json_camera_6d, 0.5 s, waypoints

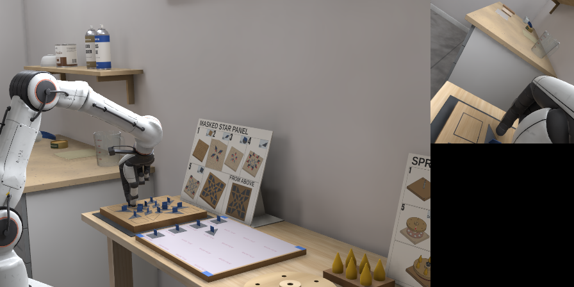R -283 186 2009, -1 97 24, -41 -22 88, 7, tips 22 45 176, 22 86 178, 9 61 98, -14 57 88, -31 56 79. Base. Camera 563, -3 -99 -17
{"arm": {"position": [-0.283, 0.186, 2.009], "rotation": [-0.910, 0.091, -0.404, -0.414, -0.220, 0.884], "gripper": 0.007, "thumb": [0.022, 0.045, 0.176], "index": [0.022, 0.086, 0.178], "middle": [0.009, 0.061, 0.098], "ring": [-0.014, 0.057, 0.088], "little": [-0.031, 0.056, 0.079]}, "base": [0.000, 0.000, 0.000]}

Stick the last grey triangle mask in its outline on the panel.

{"arm": {"position": [-0.274, 0.160, 1.995], "rotation": [-0.947, 0.079, -0.312, -0.322, -0.228, 0.919], "gripper": 0.003, "thumb": [0.021, 0.049, 0.176], "index": [0.022, 0.084, 0.178], "middle": [0.009, 0.061, 0.104], "ring": [-0.014, 0.057, 0.094], "little": [-0.030, 0.057, 0.084]}, "base": [0.000, 0.000, 0.000]}
